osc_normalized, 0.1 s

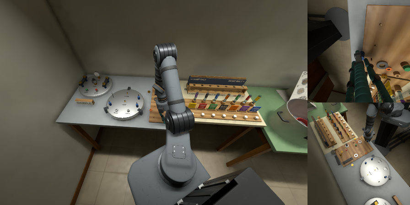R 359 -172 47, -34 -8 -94, 92 21 -34, 35. Base. Head -28 51. Camera 7 133 832, 55 -30 -78, -47 -88 0

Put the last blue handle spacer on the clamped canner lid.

[0.000, 0.000, 0.000, 0.000, 0.000, 0.000, 0.61, 0.000, 0.000, 0.000, 0.000, 0.000]
